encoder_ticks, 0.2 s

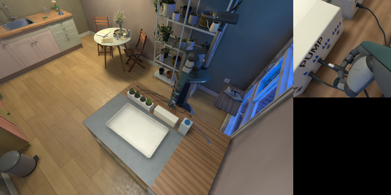R joints 44 36 130 -13 98, 426 -308 906, 73 13 -67, -42 -69 -59, 2, tips 18 34 106, 18 57 108, 6 46 62. Torso joints 708. Base. Camera 1271 -690 2159, -63 6 -77, 8 100 2
2546,2462,3523,1897,3163,2,18,34,106,18,57,108,6,46,62,708,0,0,2048

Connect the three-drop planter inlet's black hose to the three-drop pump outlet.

2578,2533,3442,1964,3215,0,19,43,101,20,48,102,7,45,63,708,0,0,2048
